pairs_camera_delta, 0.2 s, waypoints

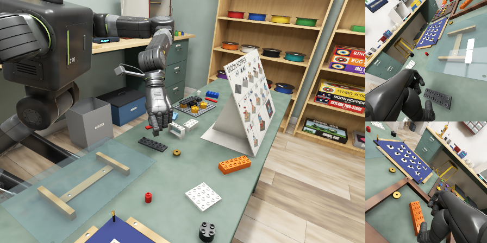R -441 261 191, -8 87 48, 92 24 -29, 25, tips 16 19 106, 16 75 107, 6 43 74, -10 40 66, -21 39 60. L -93 31 669, -8 87 49, -30 -48 82, 24, tips 16 -19 106, 16 -74 107, 6 -44 74, -10 -40 66, -22 -39 60. Base. Camera 1173, 8 -87 -49

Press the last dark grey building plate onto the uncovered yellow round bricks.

R: position x=+0 y=+0 z=+0 rotation rx=-0.1 ry=+0.0 rz=+0.1 grip=-1 thumb thumb_x=+0 thumb_y=+0 thumb_z=+0 index index_x=+0 index_y=+0 index_z=+0 middle middle_x=+0 middle_y=+1 middle_z=-1 ring ring_x=+0 ring_y=+0 ring_z=+0 little little_x=+0 little_y=+0 little_z=+0 | L: position x=+0 y=+0 z=-1 grip=+1 thumb thumb_x=+0 thumb_y=+0 thumb_z=+0 index index_x=+0 index_y=+0 index_z=+0 middle middle_x=+1 middle_y=+0 middle_z=+0 ring ring_x=+0 ring_y=+0 ring_z=+0 little little_x=+0 little_y=+0 little_z=+0 | base forward=+0 left=+0 turn_left=+0.0
